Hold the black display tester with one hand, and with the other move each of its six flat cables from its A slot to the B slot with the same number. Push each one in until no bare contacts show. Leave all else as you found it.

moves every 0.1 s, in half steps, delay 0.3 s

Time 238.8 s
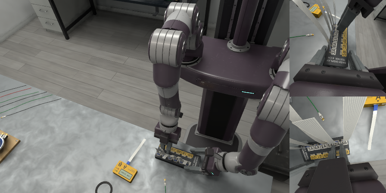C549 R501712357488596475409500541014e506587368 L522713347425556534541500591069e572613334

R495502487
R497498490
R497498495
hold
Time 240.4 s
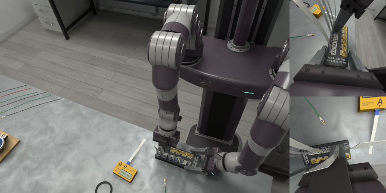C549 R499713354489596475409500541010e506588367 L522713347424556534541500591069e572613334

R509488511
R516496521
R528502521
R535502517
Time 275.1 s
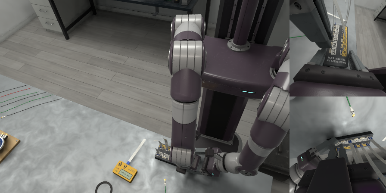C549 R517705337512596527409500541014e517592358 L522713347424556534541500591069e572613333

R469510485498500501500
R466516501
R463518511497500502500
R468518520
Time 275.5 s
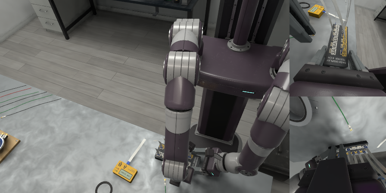C549 R510707330511596527409500540014e513597357 L522713347424556534541500591069e572613334

R479518528
R493514533
R507512537
R514510538
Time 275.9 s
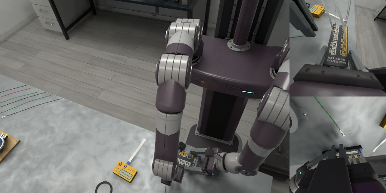C549 R505710334511596526409500540014e509598357 L522713347424556534541500591069e572613333

R513506532
R509504520
hold
hold
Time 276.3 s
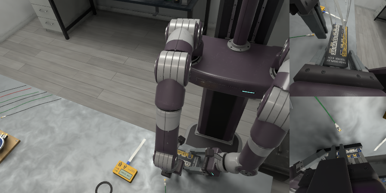C549 R507713342511596525409500540014e509596359 L522713347424556534541500591069e572613333

hold
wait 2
R503500505
R503500510
R504500511498500501500
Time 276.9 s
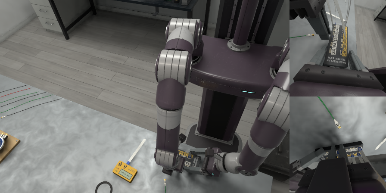C549 R507713342511596525409500540014e510596359 L522713347424556534541500591069e572613333

R505500513
R505500509
R503500505
hold
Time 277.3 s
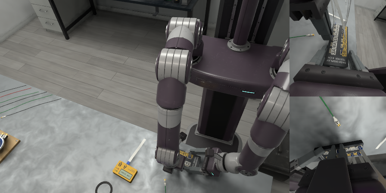C549 R508713344510596525409499540014e510595359 L522713347424556534541500591069e572613333

R501498502500500500486
hold
hold
hold
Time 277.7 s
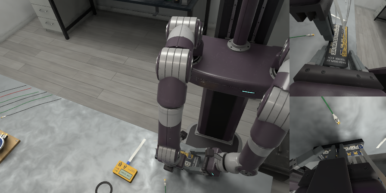C549 R508713345510596525409499541010e510595359 L522713347424556534541500591069e572613333

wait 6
R501494502
R501488502
R502482503
R500480500
R496490489
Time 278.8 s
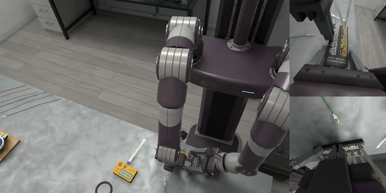C549 R508712345510596524409499541010e510594360 L522713347424556534541500591069e572613334

R494498476
R506500474
R520496478
R526496497
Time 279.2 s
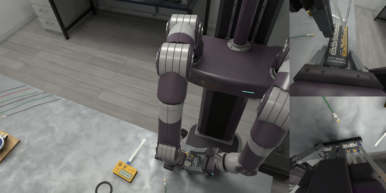C549 R508710343510596525409499540010e510593360 L522713347424556534541500591069e572613333

R528496517
R528500537
R526502547
R522506543
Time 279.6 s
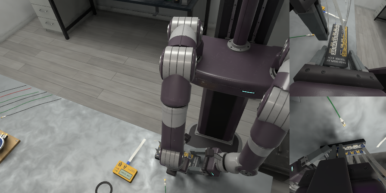C549 R513709342510596525409499540010e514593359 L522713347424556534541500591069e572613334

R515506531
R506504515
hold
hold
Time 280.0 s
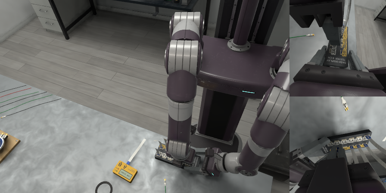C549 R517710350510596524409499540010e516590361 L522713347424556534541500591069e572613333

hold
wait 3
R501502502
R500504500
R500506500
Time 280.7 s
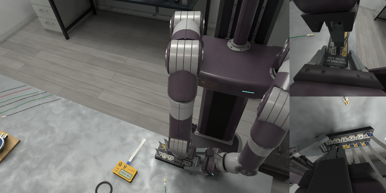C549 R518711350510596525409499540010e516590361 L522713347424556534541500591069e572613333

R500506500
R501506502
R501508502
hold
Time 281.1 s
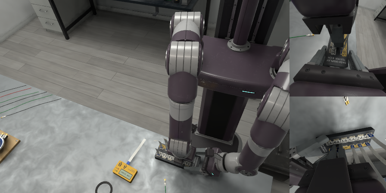C549 R518712350510596525409499540010e516591360 L522713347424556534541500591069e572613333

hold
hold
R500510500502500499500
R500514500503500498500
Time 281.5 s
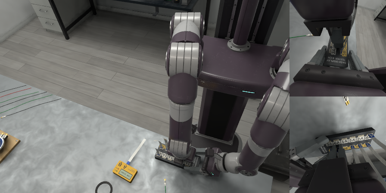C549 R518712350510596525409499540010e516592360 L522713347424556534541500591069e572613333

R500514500
hold
R500506500
R500502500
hold
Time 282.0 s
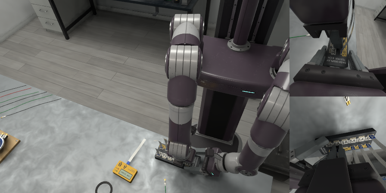C549 R518713350511596527408499540010e516594359 L522713347424556534541500591069e572613333

R500502500500500500500
hold
hold
R501502502500502500510
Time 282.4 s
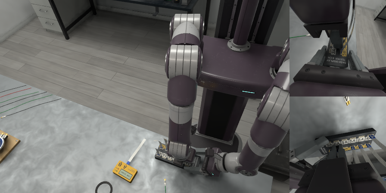C549 R518713350511596527409499540010e516593359 L522713347424556534541500591069e572613333

R501502502500502500504
hold
R502500499
R501496497
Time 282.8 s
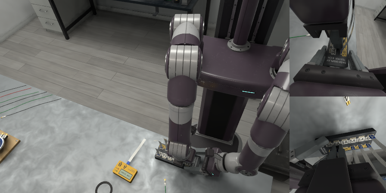C549 R518713351511596527409499541019e516594359 L522713347424556534541500591069e572613333

R494488490
R488480479
R483478466
R478484457
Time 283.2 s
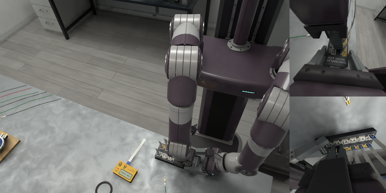C549 R517712349511596527409499541014e516593359 L522713347424556534541500591069e572613333

R475492447
R473498444
R472500449
R472500463
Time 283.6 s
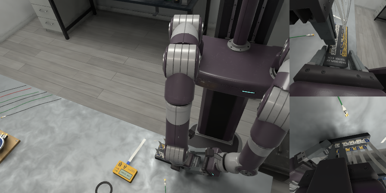C549 R514709342512596527409499541014e513594358 L522713347424556534541500591069e572613333

R468502484498498501500
R460502502
R448502518497500502500
R439502527
